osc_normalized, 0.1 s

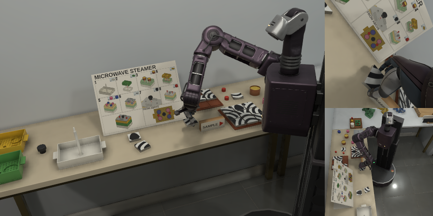R 442 -96 64, -17 -12 -98, 59 -81 0, 34, tips 13 7 105, 13 69 105, 5 37 56, -8 33 50, -18 33 45. Base. Camera 99 1070 853, 33 -80 -50, -94 -33 -8

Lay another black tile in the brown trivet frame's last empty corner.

[0.015, -0.104, 0.076, 0.019, -0.014, 0.143, 0.54, 0.000, 0.000, 0.000, 0.000, 0.000, 0.000, 0.000, 0.000, -0.009, 0.000, 0.000, 0.000, 0.000, 0.000, 0.000, 0.000, 0.000, 0.000]
